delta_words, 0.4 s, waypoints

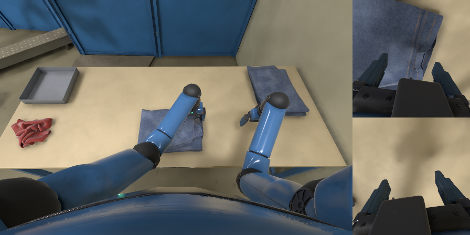R 385 728 385, -1 99 11, 100 1 0, 94. L 92 760 430, 11 99 0, 99 -11 0, 94. Base. Head 0 60. Camera 1641, 0 87 50, 100 0 0

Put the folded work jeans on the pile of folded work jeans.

R left 55 down 1 near 1 tipaway 4 tipleft 1 L left 39 up 21 near 7 tipnear 1 B500500500 E499500
